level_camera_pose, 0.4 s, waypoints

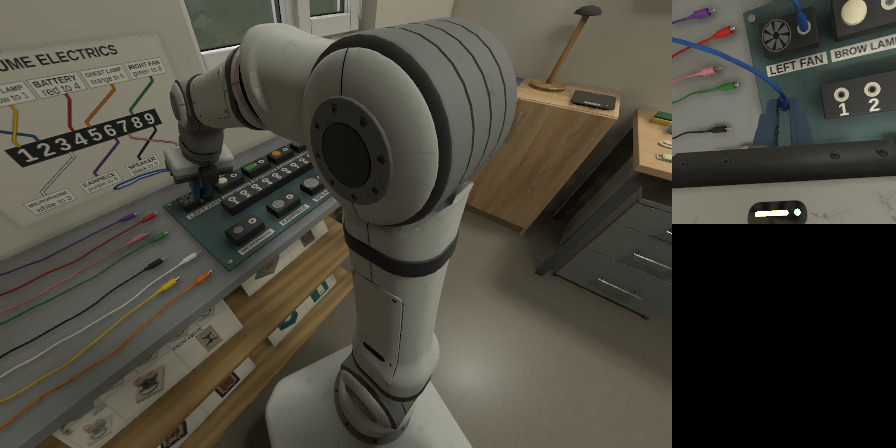R -308 346 441, -42 89 16, 71 21 68, 11. Base. Camera 1245, 0 71 70, 100 0 0
R423586360458589516571521568011 B500500500

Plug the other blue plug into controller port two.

R438589376447579531554504584000 B501500500
